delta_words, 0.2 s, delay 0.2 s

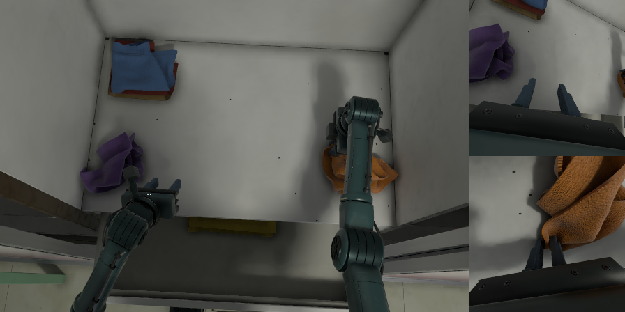R 271 1119 339, -7 99 -8, -4 -8 -100, 15. L -146 1027 219, 22 78 58, 98 -19 -11, 44. Base. Camera 1916, 1 96 27, 100 -1 0

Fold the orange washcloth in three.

R left 1 down 4 near 7 tipaway 0 close 10 L right 0 B500500500
